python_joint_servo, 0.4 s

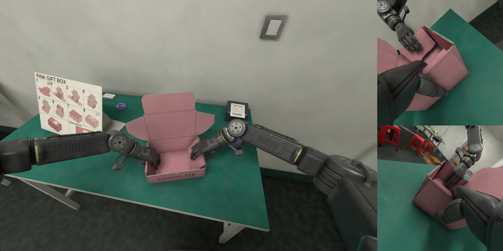R joints 57 38 -75 87 104 -57 -64, 482 -67 45, -1 14 -99, -12 98 14, 45, tips 11 34 103, 13 90 103, 3 92 107, -13 91 104, -29 89 85. L joints 79 53 -110 101 105 -36 -50, 453 162 23, 1 5 -100, -11 99 5, 21, tips 11 -26 107, 19 -59 109, 0 -59 110, -12 -57 103, -25 -54 92. Torso joints 730. Base. Camera 134 0 602, 70 0 -71, 0 -100 0
right.servo_j([0.996, 0.663, -1.302, 1.521, 1.821, -1.001, -1.120])
right.gripper.move(0.045)
right.move_thumb(0.011, 0.034, 0.103)
right.move_index(0.013, 0.090, 0.103)
right.move_middle(0.003, 0.092, 0.107)
right.move_ring(-0.013, 0.091, 0.104)
right.move_little(-0.029, 0.089, 0.085)
left.servo_j([1.375, 0.924, -1.911, 1.764, 1.830, -0.635, -0.879])
left.gripper.move(0.021)
left.move_thumb(0.011, -0.026, 0.107)
left.move_index(0.019, -0.059, 0.109)
left.move_middle(0.000, -0.059, 0.110)
left.move_ring(-0.012, -0.057, 0.103)
left.move_little(-0.025, -0.054, 0.092)
torso.move(0.730)
base.move(0.000, 0.000, 0.000)

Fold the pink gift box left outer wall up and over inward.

right.servo_j([1.062, 0.633, -1.385, 1.532, 1.743, -0.997, -1.016])
right.gripper.move(0.042)
right.move_thumb(0.010, 0.034, 0.104)
right.move_index(0.013, 0.086, 0.104)
right.move_middle(0.004, 0.091, 0.108)
right.move_ring(-0.014, 0.091, 0.104)
right.move_little(-0.031, 0.087, 0.086)
left.servo_j([1.386, 0.911, -1.927, 1.758, 1.807, -0.645, -0.829])
left.gripper.move(0.006)
left.move_thumb(0.012, -0.036, 0.105)
left.move_index(0.018, -0.052, 0.108)
left.move_middle(0.001, -0.048, 0.108)
left.move_ring(-0.010, -0.047, 0.100)
left.move_little(-0.023, -0.050, 0.091)
